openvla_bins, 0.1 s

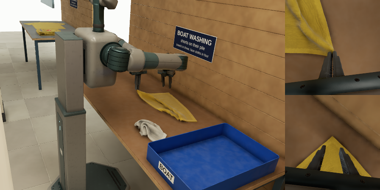R 195 -74 2032, 9 75 65, 87 26 -42, 45. L -42 -56 1979, -8 91 40, -87 14 -47, 4. Base. Camera 1611, 8 -91 -40

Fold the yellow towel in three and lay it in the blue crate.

129 131 133 128 124 126 90 128 128 128 128 128 128 12 128 128 128
